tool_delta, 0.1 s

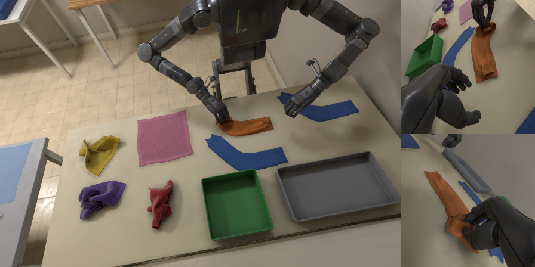R 32 876 587, 28 92 -27, 66 -39 -64, 0, tips 18 47 121, 23 61 126, 4 56 125, -13 53 122, -28 54 109. L 360 798 563, 0 100 0, 91 0 41, 50, tips 15 -14 124, 21 -79 125, 4 -79 125, -12 -79 122, -27 -81 110. Base. Camera 910, -9 87 49, 99 10 0

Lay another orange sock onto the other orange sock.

R499512487512501498500t501519490i498480492m500494496r500499500l500501500 L500500500500500500501t500500500i500500500m500500500r500500500l500500500 B500500500
